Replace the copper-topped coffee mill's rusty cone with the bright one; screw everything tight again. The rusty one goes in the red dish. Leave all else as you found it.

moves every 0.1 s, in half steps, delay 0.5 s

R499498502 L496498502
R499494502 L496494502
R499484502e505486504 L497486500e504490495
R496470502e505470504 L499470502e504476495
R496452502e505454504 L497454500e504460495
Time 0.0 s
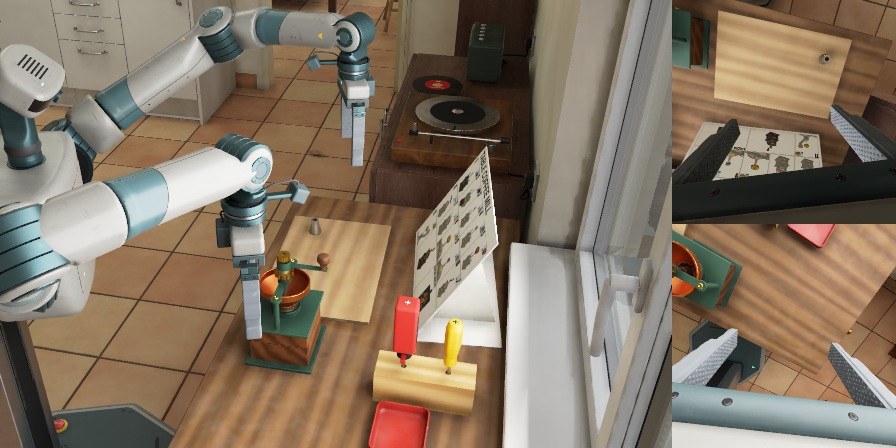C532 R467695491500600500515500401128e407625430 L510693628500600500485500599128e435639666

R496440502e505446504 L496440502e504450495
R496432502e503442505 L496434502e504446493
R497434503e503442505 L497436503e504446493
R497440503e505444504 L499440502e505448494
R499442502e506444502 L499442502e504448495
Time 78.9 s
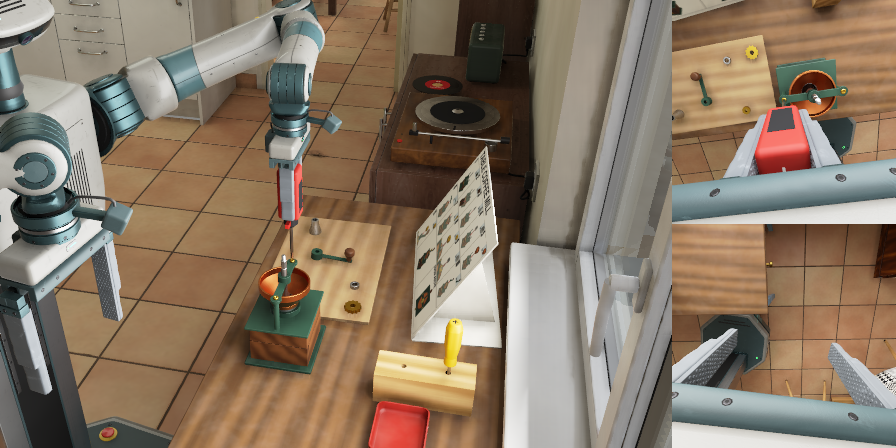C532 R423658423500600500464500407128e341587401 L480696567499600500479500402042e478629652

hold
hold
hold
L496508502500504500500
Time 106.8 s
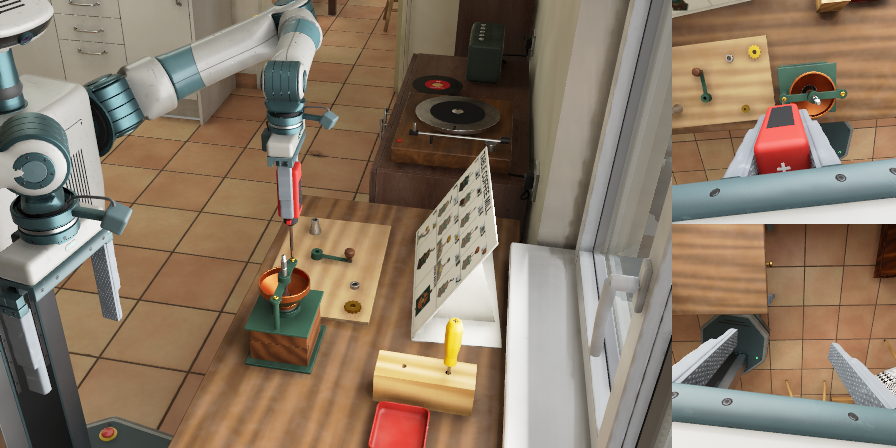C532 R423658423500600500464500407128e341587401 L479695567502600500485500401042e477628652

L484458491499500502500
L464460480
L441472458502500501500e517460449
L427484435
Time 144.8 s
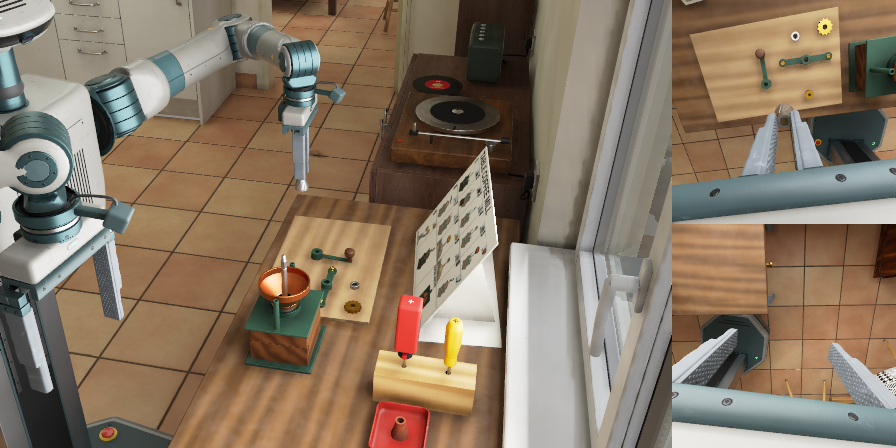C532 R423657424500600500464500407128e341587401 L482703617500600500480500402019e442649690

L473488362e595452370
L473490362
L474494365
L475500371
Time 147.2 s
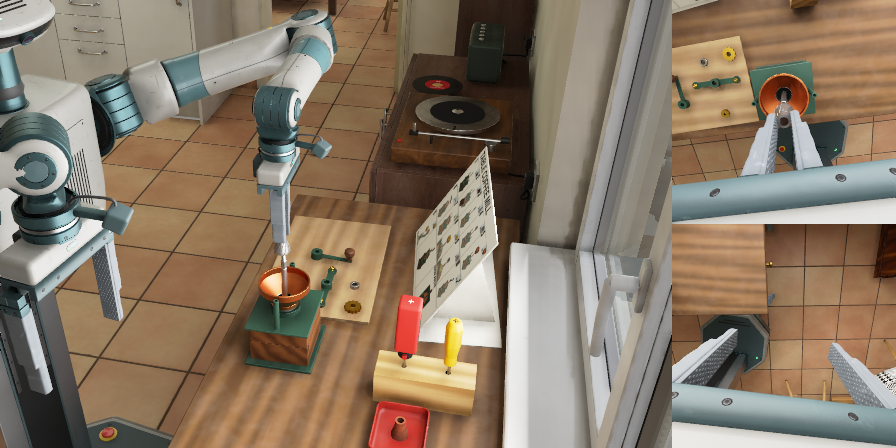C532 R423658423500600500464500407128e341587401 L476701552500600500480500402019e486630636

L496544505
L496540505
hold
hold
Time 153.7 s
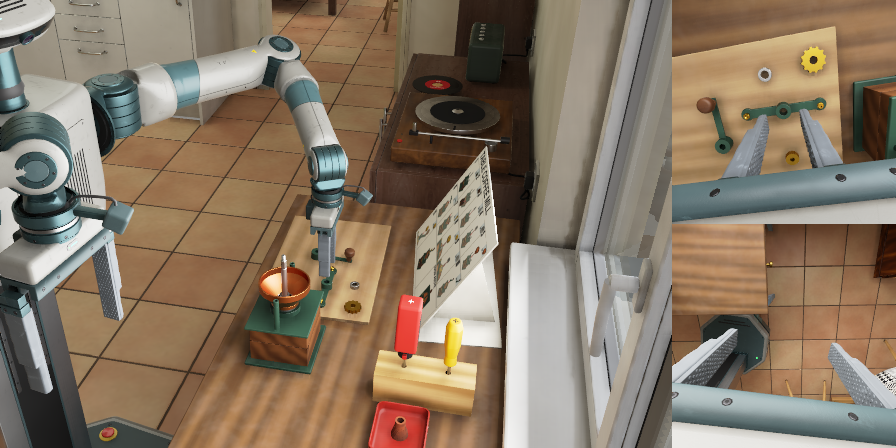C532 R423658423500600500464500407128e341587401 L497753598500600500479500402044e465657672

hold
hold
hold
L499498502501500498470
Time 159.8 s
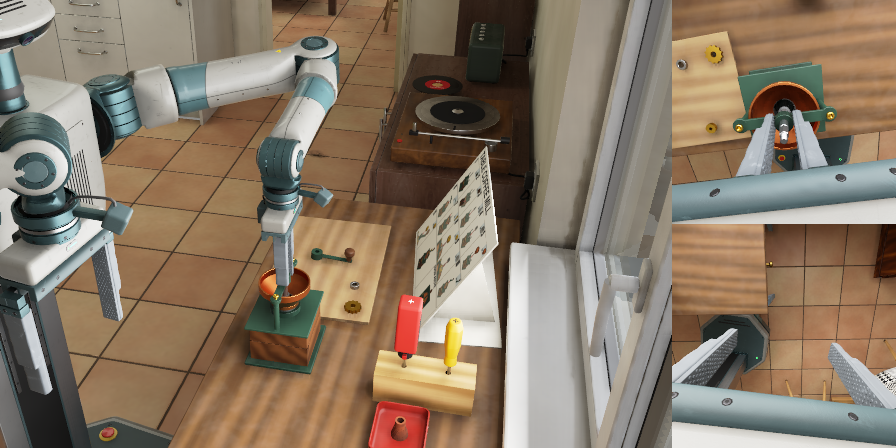C532 R423658423500600500464500407128e341587401 L476725552500600500480500402031e489644635

L497420500
L501394498e490438505
L528396482
L561420465
L589450447
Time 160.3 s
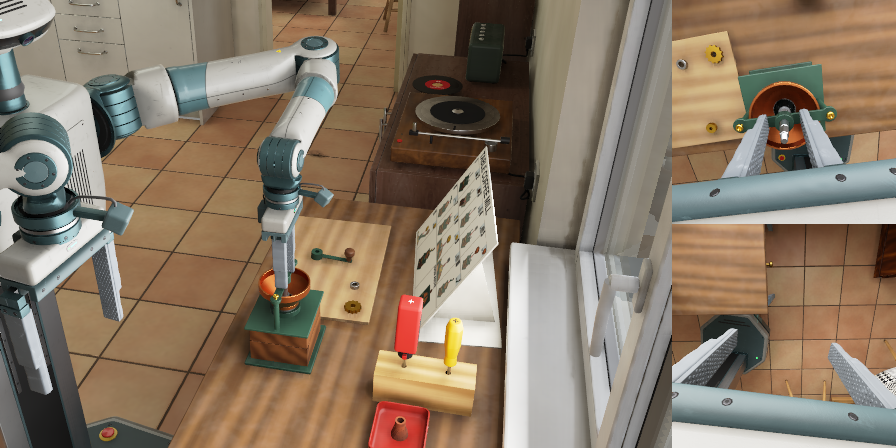C532 R423658423500600500464500407128e341587401 L476725552500600500480500402044e489644635

L607470439500500500540
L613482436500500500540
L615488435498500499534e520498427
L615490435
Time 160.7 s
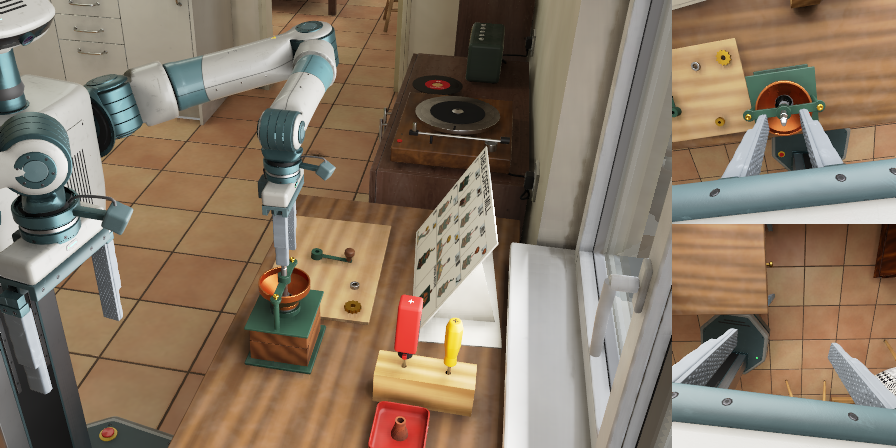C532 R423657423500600500464500407128e341587401 L478710550501600500480500402044e488636635

L618492435
L618496435
L620498434500502497500
L615498435
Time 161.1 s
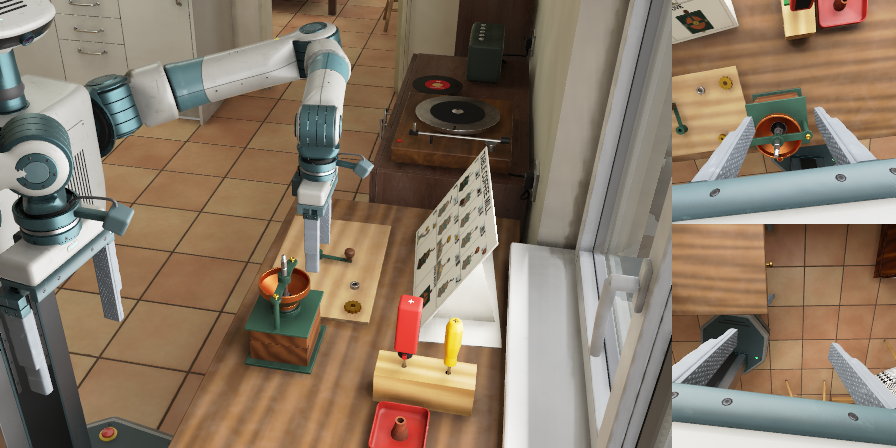C532 R423658423500600500464500407128e341587401 L495705541499600500480500402090e490634627

L610498439
L587498450500500497500
L564500465
L537500481
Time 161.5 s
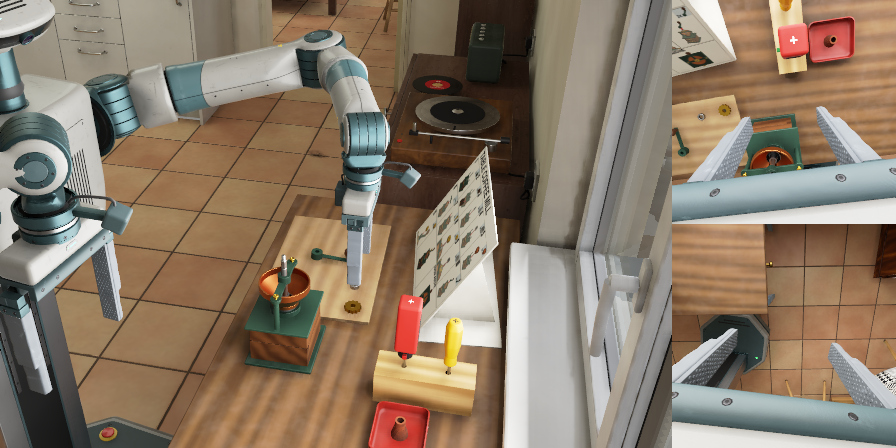C532 R423658423500600500464500407128e340587401 L514703530499600500480500402090e493634615

hold
hold
hold
hold
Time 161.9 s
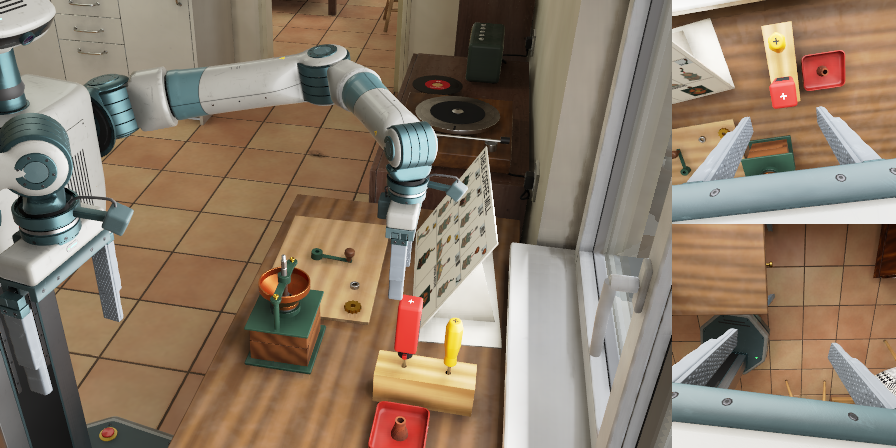C532 R423658423500600500464500407128e340587401 L531703520499600500479500402090e495636599

hold
hold
hold
L499498504
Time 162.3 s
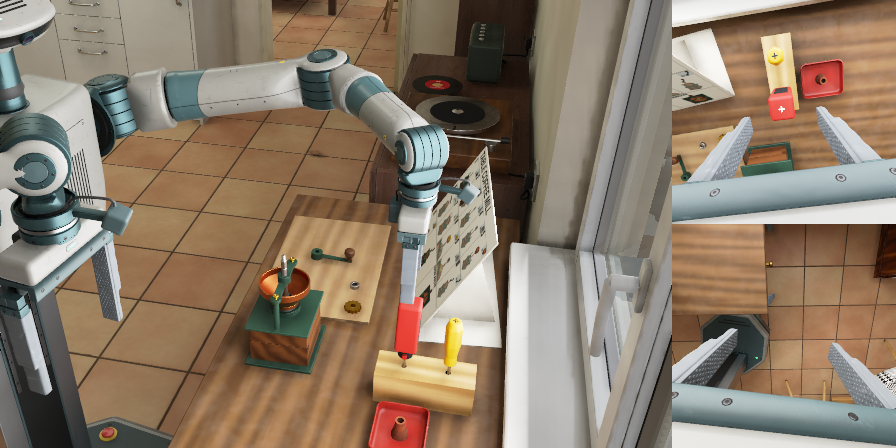C532 R423658423500600500464500407128e340587401 L535703519500600500479500402090e495637594

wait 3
L497514503
L497532503
L497568503
L497598503500502500500
L497622503
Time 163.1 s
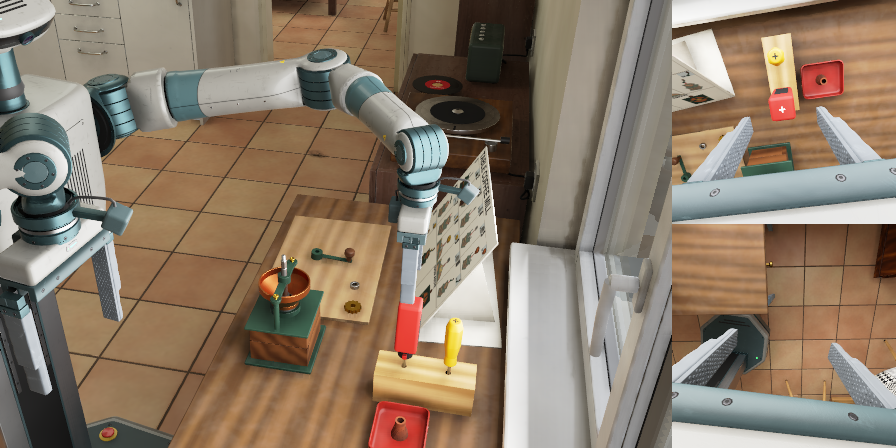C532 R423658423500600500464500407128e340587401 L535703519500600500479500402090e495637595

L499630502e504566493
L499632502
L499626502
L497604503
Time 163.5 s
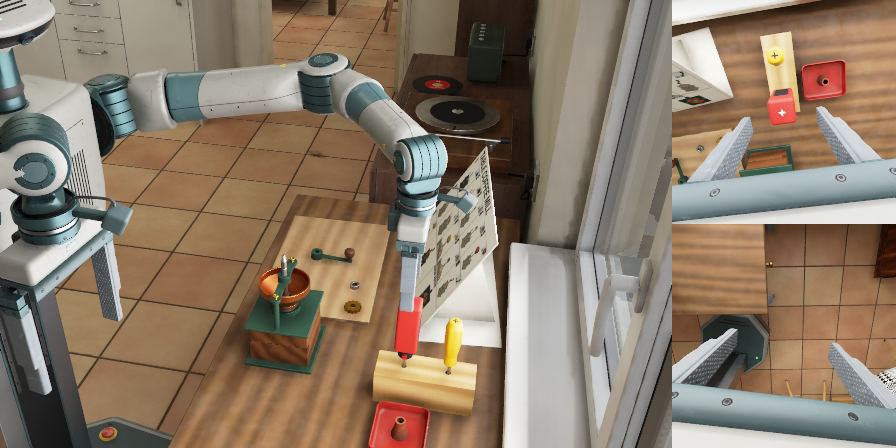C532 R423658423500600500464500407128e340587401 L535710519500600500479500402090e495639595

L497576503
L499542502
L498518499
L495504485
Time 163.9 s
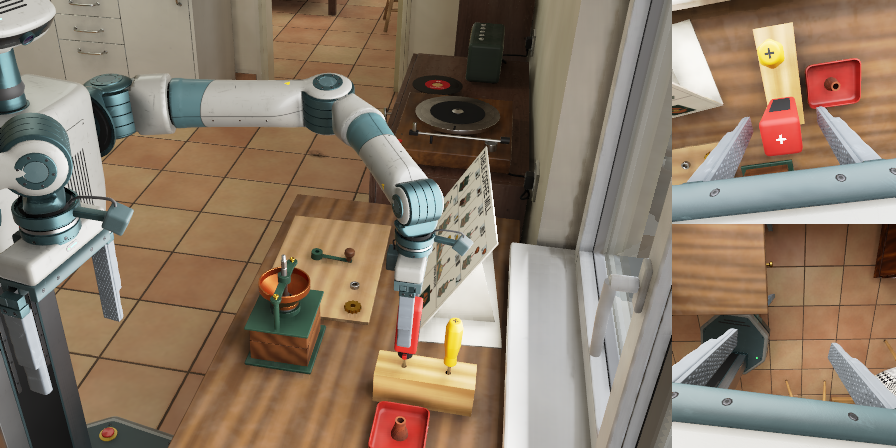C532 R423658423500600500464500407128e340587401 L535731519500600500479500402090e496649594

L491500471
L489498467
L492498472
L494498482
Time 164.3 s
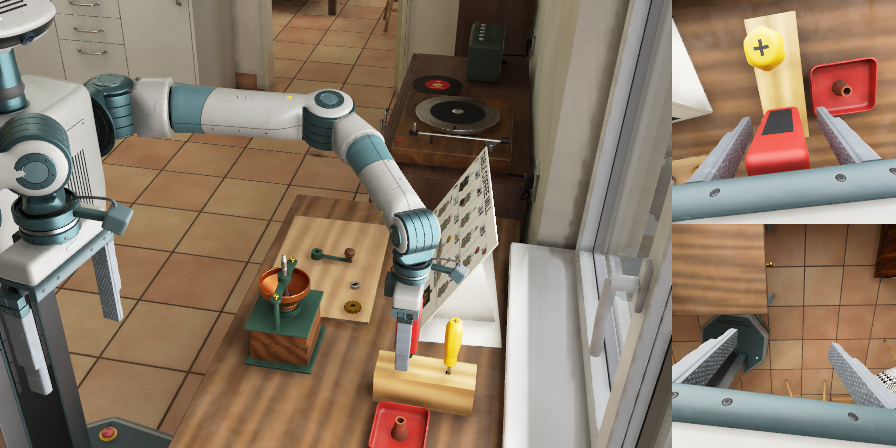C532 R423658423500600500464500407128e340587401 L535743519500600500479500402090e496657593

L497498492
L501496514
L505490531
L506476539
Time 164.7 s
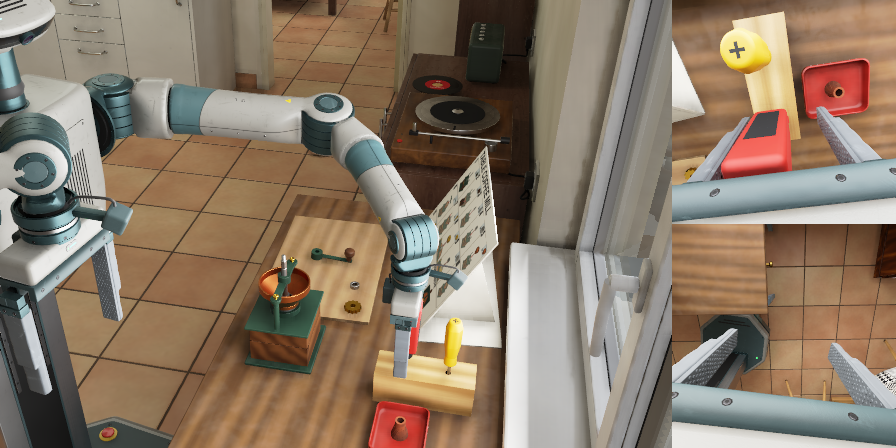C532 R423658423500600500464500407128e340587401 L534744515500600500478500402090e496658590

L507464535
L502466523
hold
hold
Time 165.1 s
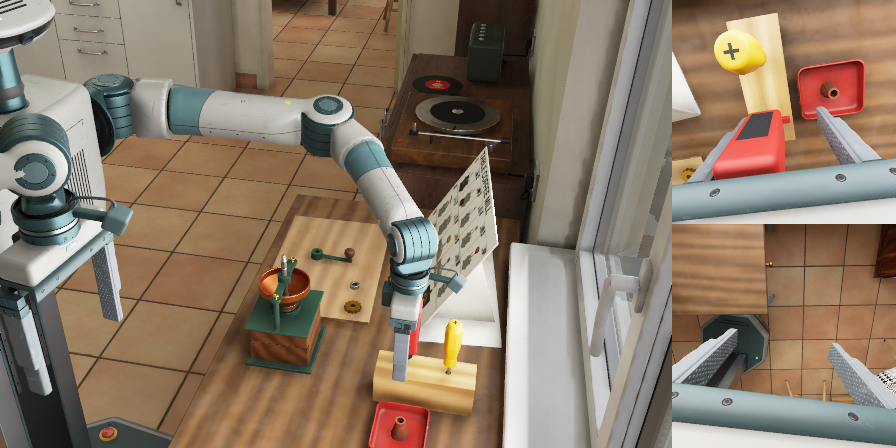C532 R423658423500600500464500407128e340587401 L533743514500600500478500402090e496658588

hold
L500498503500500500460
L500498503500500500460
L499498504500500500460
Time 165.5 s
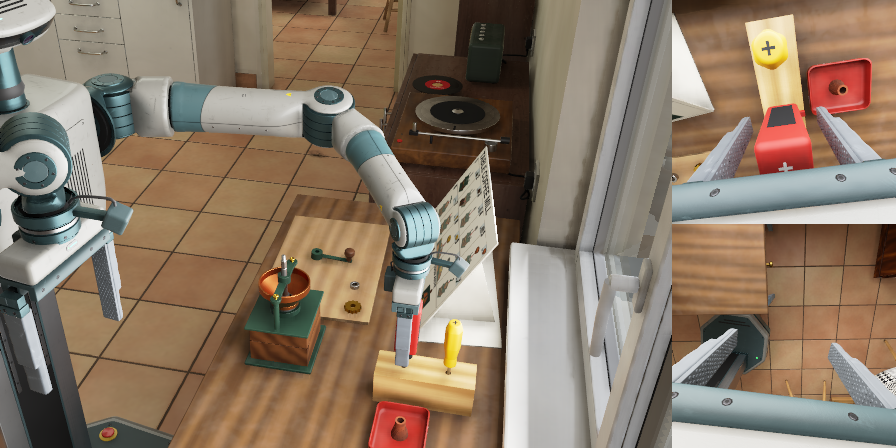C532 R423658423500600500464500407128e340587401 L534739519500600500478500402090e496656593

L497498503500500500474
hold
hold
hold
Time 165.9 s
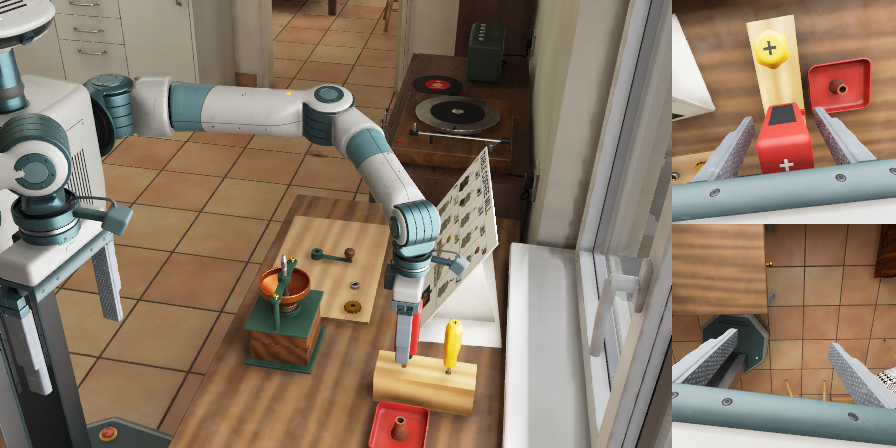C532 R423658423500600500464500407128e340587401 L534739519500600500478500402069e496655594

hold
L499482502
L499460502
L499422502
L497388503
L496364505
L494352508
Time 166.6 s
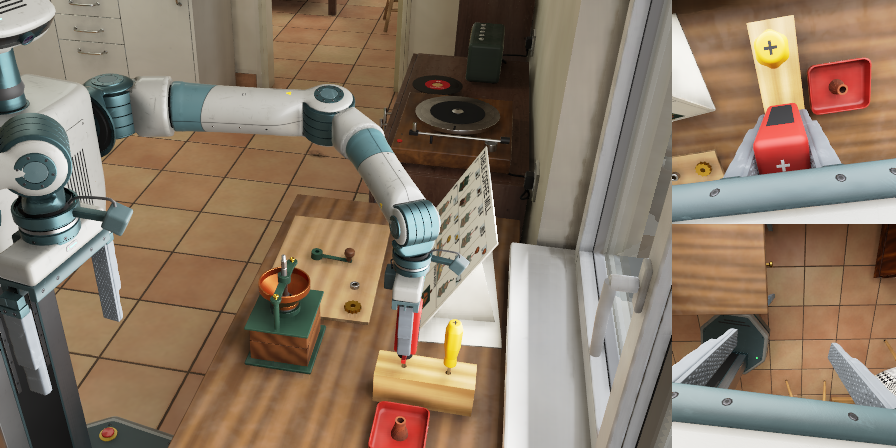C532 R423658423500600500464500407128e340587401 L534738519500600500478500402042e496655594

L486352514
L476356522
L458366537e486426544
L442380553e485432561
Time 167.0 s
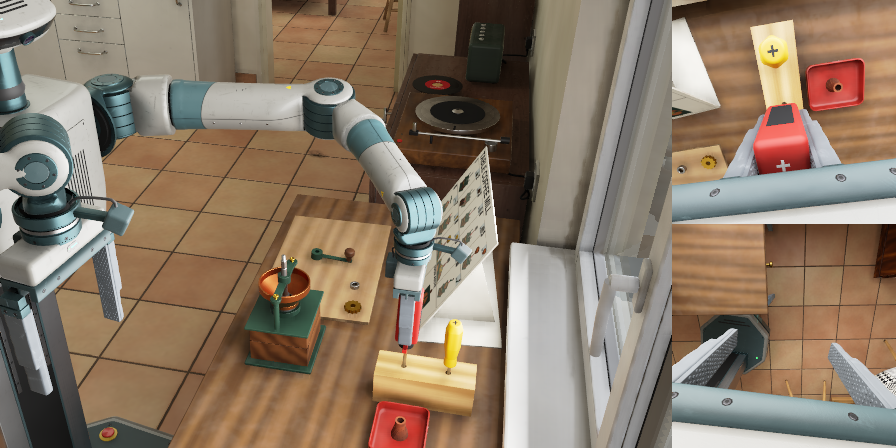C532 R423658423500600500464500407128e340587401 L535730519500600500478500402042e496650594

L421406572e483446585
L406434583e481464599
L395462592e479478608
L391482597e476490611
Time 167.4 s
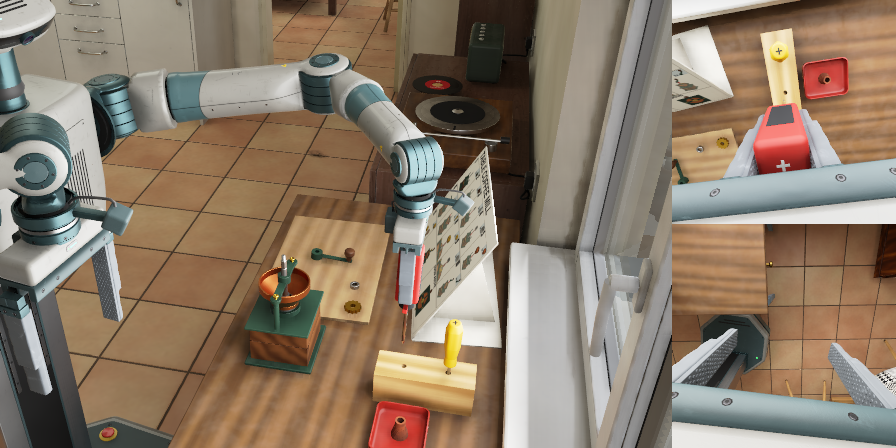C532 R423658423500600500464500407128e340587401 L533707520500600500479500402042e495638597

L389492600e472496610
L389498600e469502607
L386498600e466504605
L387498598e463506602
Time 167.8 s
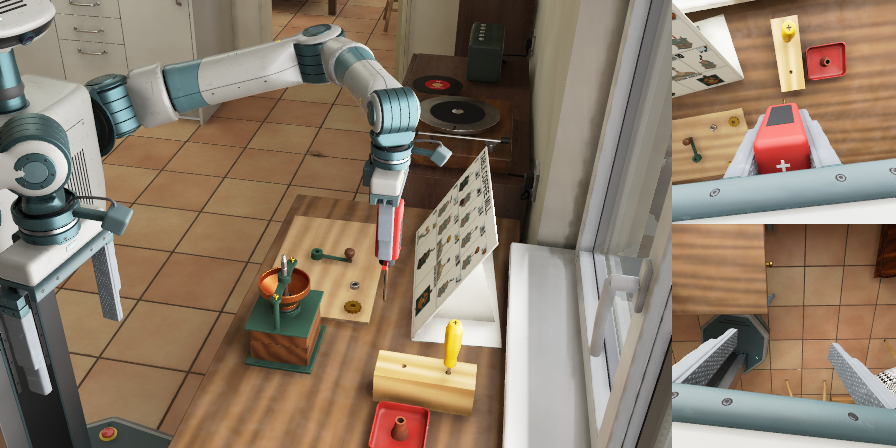C532 R423658423500600500464500407128e340587401 L522690530501600500479500402042e492628610

L389498597e460506597
L393500592e458508593
L411500577e463506574
L434498556
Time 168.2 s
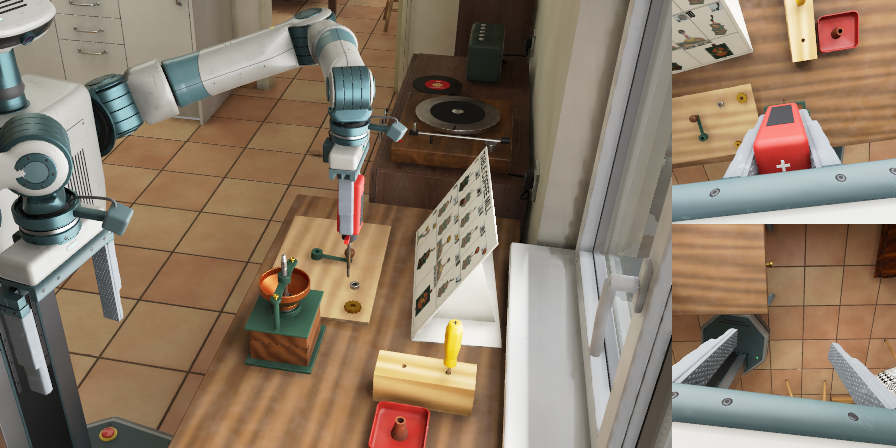C532 R423658423500600500464500407128e340587401 L505688545501600500478500402042e488626628

L461498533
hold
L490498505
hold
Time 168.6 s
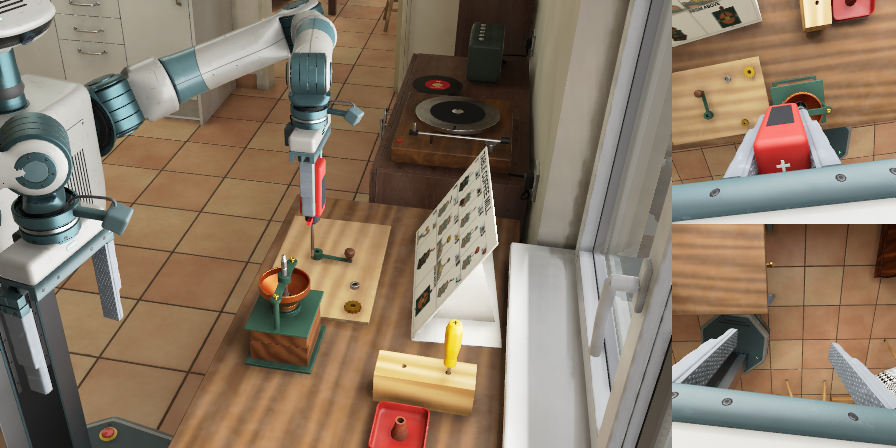C532 R423658423500600500464500407128e340587401 L488688560501600500479500402042e481627645

hold
hold
hold
L497506500500500497500
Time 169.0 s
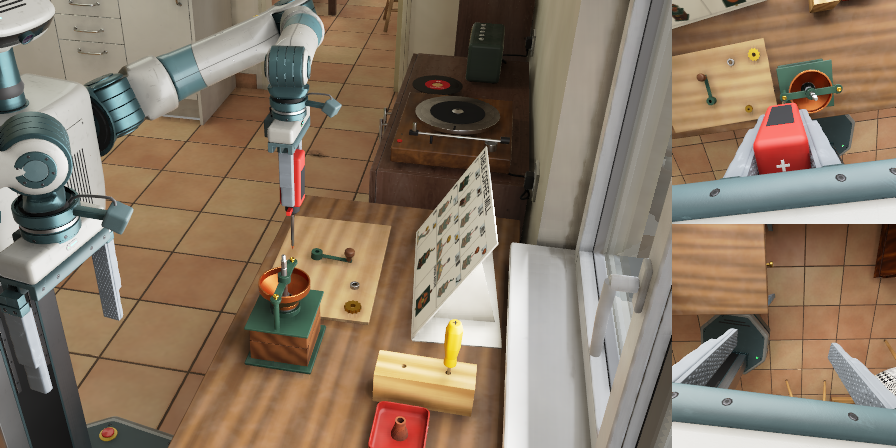C532 R423658423500600500464500407128e341587401 L480688567500600500478500402042e478628652

L494514500498500496500
L494524500498500496500
L494528500
L497528500
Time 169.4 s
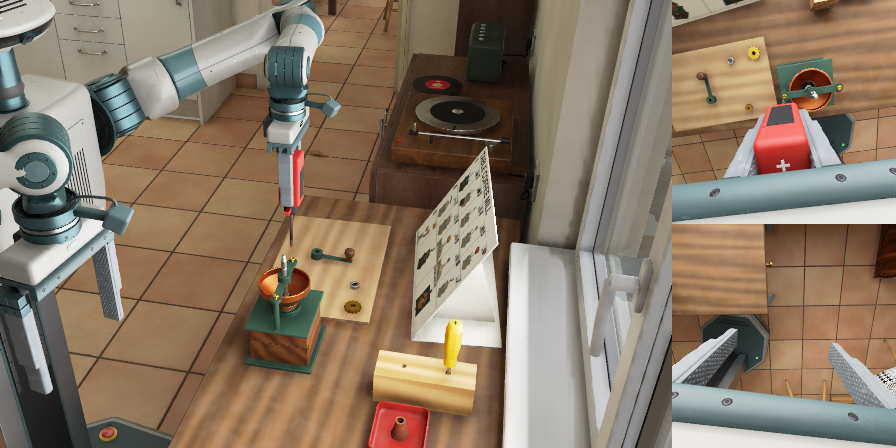C532 R423658423500600500464500407128e341587401 L479688567500600500478500402042e477628652

L499526502
L499524502
L497520500
L497518500
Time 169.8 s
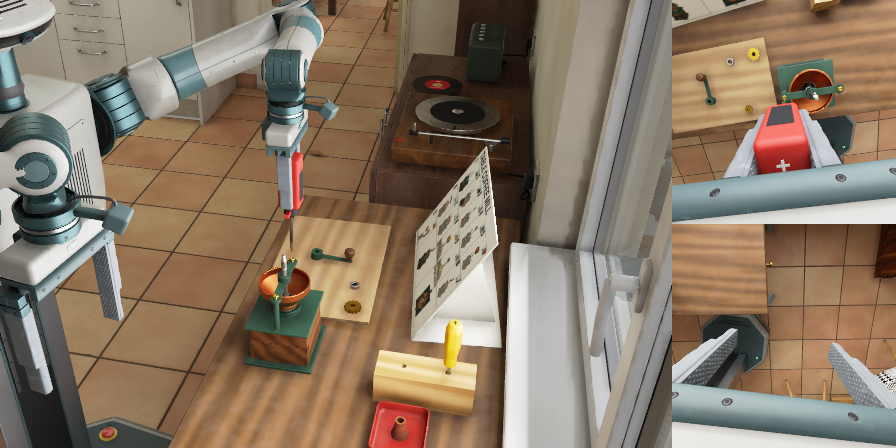C532 R423658423500600500464500407128e341587401 L479690567501600500479500402042e477629652

hold
hold
hold
hold
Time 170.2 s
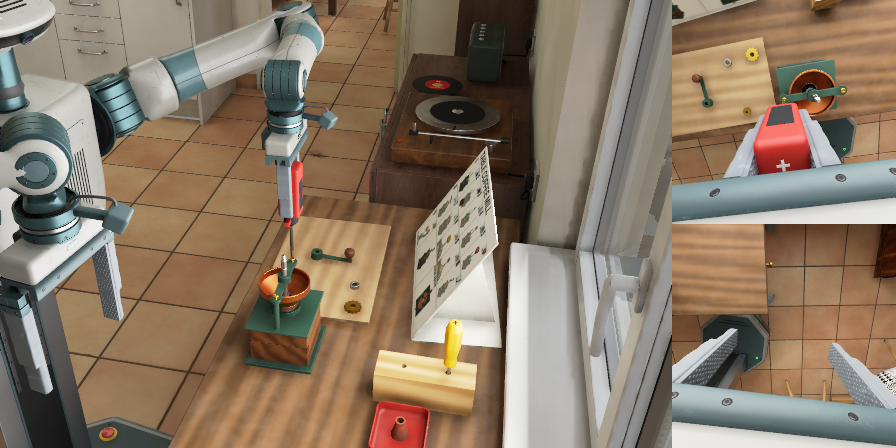C532 R423658423500600500464500407128e341587401 L479695567502600499478500402042e478631653

hold
hold
hold
hold
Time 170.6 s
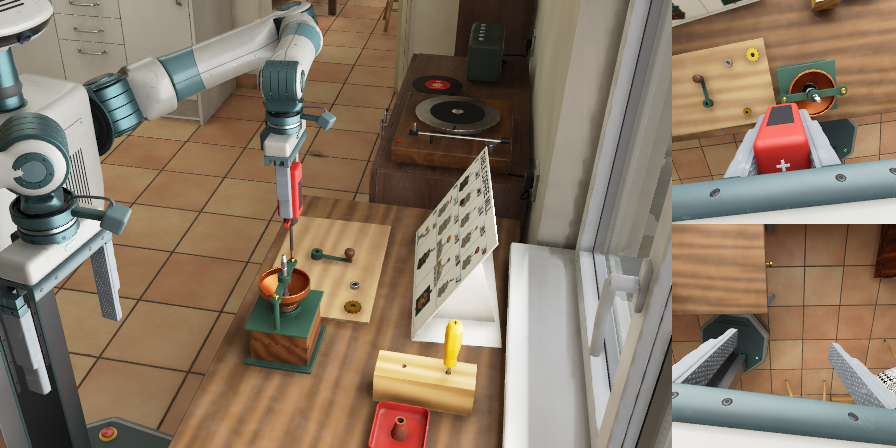C532 R423658423500600500464500407128e341587401 L479695567503600500479500402042e478631652

hold
hold
hold
hold
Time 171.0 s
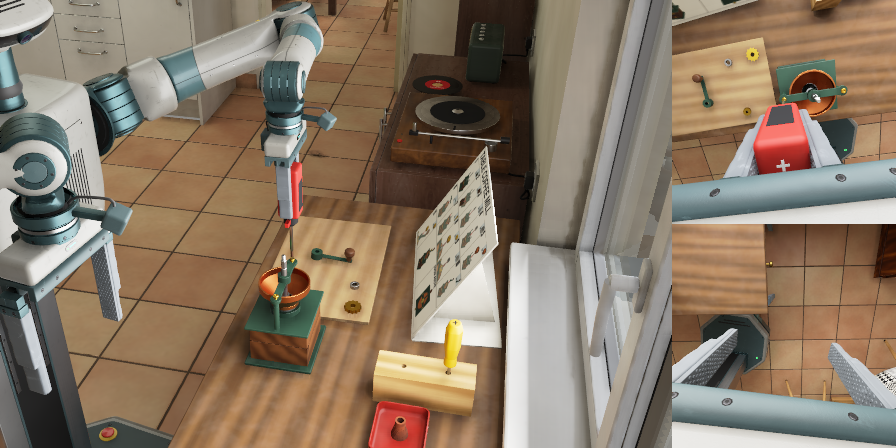C532 R423658423500600500464500407128e341587401 L479695567502600500479500402042e478631652

hold
hold
hold
hold
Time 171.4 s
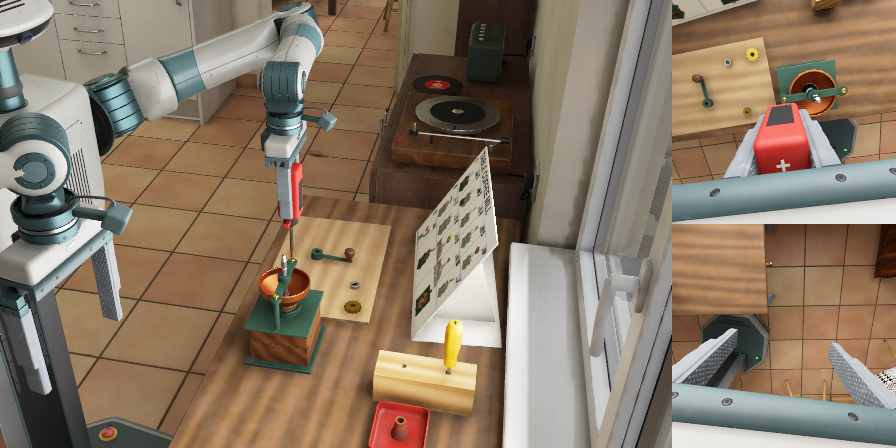C532 R423658423500600500464500407128e341587401 L479695567502600500479500402042e478631652

hold
hold
hold
hold
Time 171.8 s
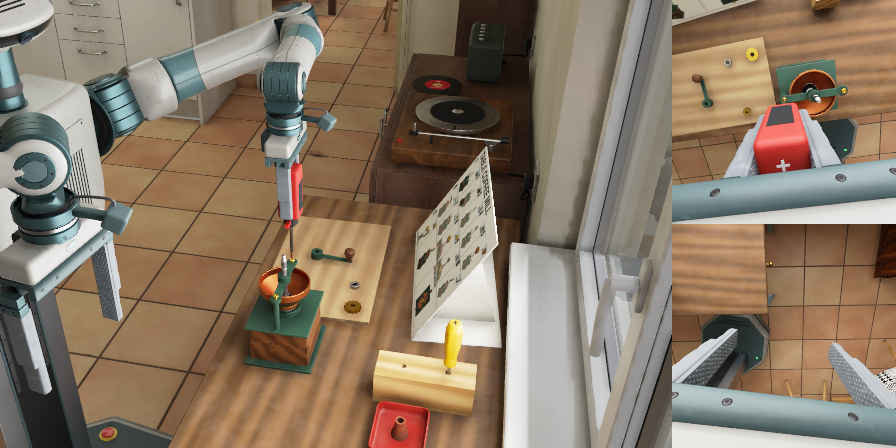C532 R423658423500600500464500407128e341587401 L479696567502600500479500402042e478632652

hold
hold
hold
hold
